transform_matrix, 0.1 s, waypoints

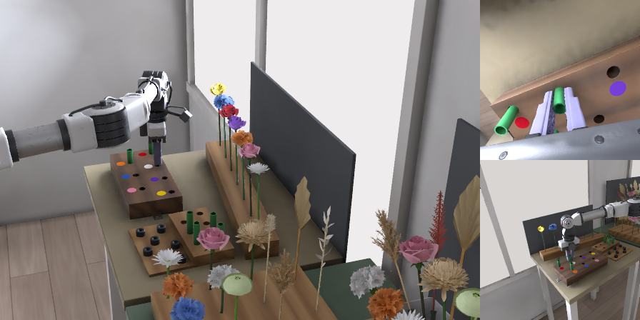R 698 434 67, 0 0 -100, 2 -100 0, 15. Camera 679 -1294 927, 13 88 -45, 99 -14 1
matrix: 1.000 0.015 0.001 0.698 0.015 -1.000 0.004 0.434 0.001 -0.004 -1.000 0.067; gripper: 0.015

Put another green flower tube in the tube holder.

matrix: 1.000 0.022 -0.005 0.698 0.022 -1.000 -0.001 0.434 -0.005 0.001 -1.000 0.063; gripper: 0.032
